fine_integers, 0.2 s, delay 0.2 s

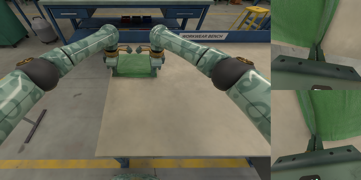R 644 -98 841, 1 1 -100, 100 0 1, 4. L 650 114 841, 1 2 -100, -100 1 -1, 4. Base. Head 0 52. Camera 187 0 1265, 62 0 -78, 0 -100 0
64446,-9839,84096,-22199,-22222,-148,411,64965,11419,84069,-21976,22161,201,428,0,0,0,-11,8993

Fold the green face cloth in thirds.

62626,-10183,88247,-22210,-22218,-131,0,62980,11099,88223,-22016,22124,267,0,-7,-8,-2,-11,8988
